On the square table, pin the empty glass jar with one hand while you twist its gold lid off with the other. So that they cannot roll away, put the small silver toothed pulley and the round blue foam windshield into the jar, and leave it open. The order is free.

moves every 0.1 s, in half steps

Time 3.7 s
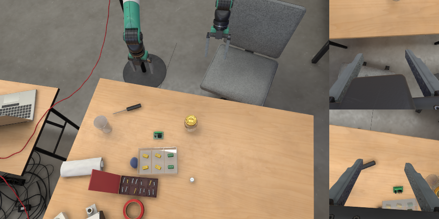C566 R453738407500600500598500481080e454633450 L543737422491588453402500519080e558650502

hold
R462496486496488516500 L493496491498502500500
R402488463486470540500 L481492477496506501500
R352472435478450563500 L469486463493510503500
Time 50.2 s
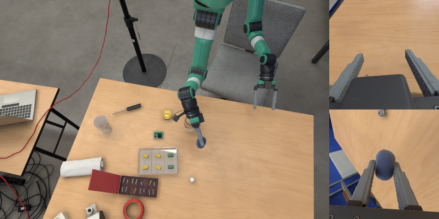C566 R522762321527566430505572569032e522753412 L606779368493550414400500508080e601751481

R468496578530566434500
R468498578530566434500
R468500580530566436500
R470500578530566436500
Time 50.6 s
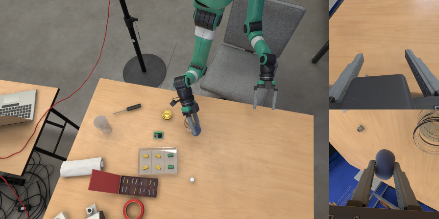C566 R516762335526567431558547567032e522755421 L606779368493550414400500508080e601751481

R470502578528566435500
R471504574528564437500
R475504561522552449500
R483502544517536464500
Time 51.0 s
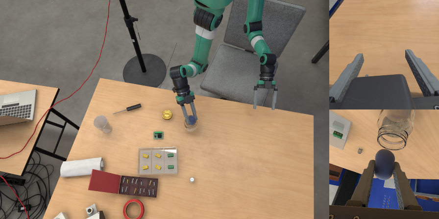C566 R511762348525569432590510543032e524756427 L606779368493550414400500508080e601751481

R491502523509520481500
hold
hold
hold
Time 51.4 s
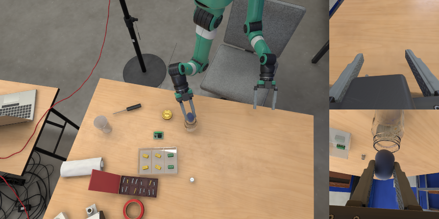C566 R510762351525569432594501535032e524757429 L606779368493550414400500508080e601751481

R500506500
R502512500
R502524500
R502532500
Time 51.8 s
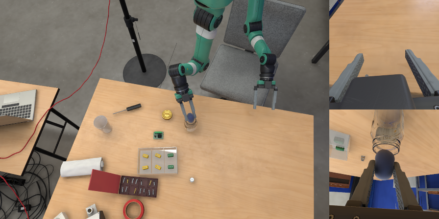C566 R511765351525569432594500535032e525757430 L606779368493550414400500508080e601751481

R502530500
R502524500
hold
hold
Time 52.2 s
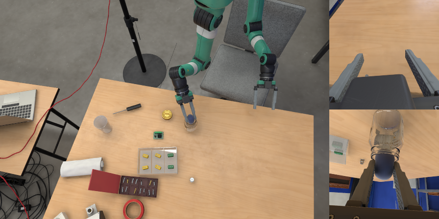C566 R511769351525569432594501535032e527757432 L606779368493550414400500508080e601751481

hold
R500500500500500498518
hold
hold
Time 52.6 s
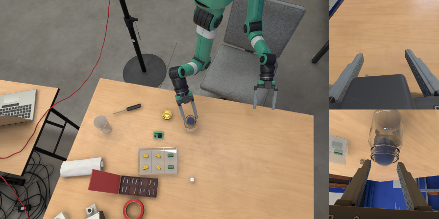C566 R511769351525569432594500535050e527757432 L606779368493550414400500508080e601751481

hold
R500498500
R498488498
R500480488
